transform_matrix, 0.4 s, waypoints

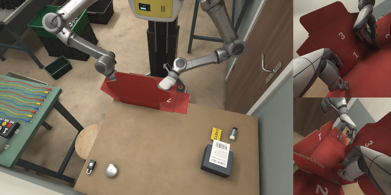R 503 -69 897, 13 1 -99, 14 99 3, 0, tips 17 42 134, 18 56 135, 7 49 68, -11 47 60. L 494 118 894, 46 -18 -87, -81 31 -50, 34, tips 13 -15 134, 18 -84 136, 7 -47 81, -11 -43 71. Base. Camera 1036 279 1808, -49 -21 -84, -28 96 -7
right matrix: -0.981 0.143 0.127 0.503 0.145 0.989 0.008 -0.069 -0.125 0.027 -0.992 0.897; gripper: 0.000; thumb: 0.017 0.042 0.134; index: 0.018 0.056 0.135; middle: 0.007 0.049 0.068; ring: -0.011 0.047 0.060
left matrix: -0.356 -0.811 0.464 0.494 -0.934 0.309 -0.178 0.118 0.001 -0.497 -0.868 0.894; gripper: 0.034; thumb: 0.013 -0.015 0.134; index: 0.018 -0.084 0.136; middle: 0.007 -0.047 0.081; ring: -0.011 -0.043 0.071
base: 0.000 0.000 0.000

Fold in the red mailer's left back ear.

right matrix: -0.983 0.140 0.118 0.501 0.141 0.990 0.006 -0.069 -0.116 0.022 -0.993 0.899; thumb: 0.020 0.069 0.121; index: 0.024 0.028 0.120; middle: 0.007 0.048 0.068
left matrix: -0.287 -0.861 0.420 0.439 -0.958 0.258 -0.126 0.142 -0.001 -0.439 -0.899 0.936; gripper: 0.036; thumb: 0.013 -0.014 0.134; index: 0.017 -0.088 0.136; middle: 0.006 -0.047 0.080
